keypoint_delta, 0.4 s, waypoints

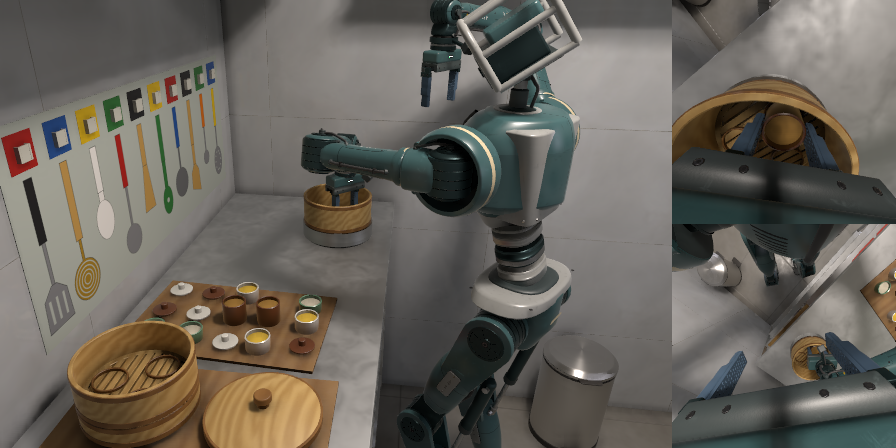R 267 261 1363, 0 100 0, -68 0 -73, 110. L 30 615 1442, 0 100 -1, -81 0 -58, 53. Base. Camera 711, 0 41 91, 100 -1 0

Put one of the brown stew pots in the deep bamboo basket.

R500500500 L500501500492500494508500506 B500500500
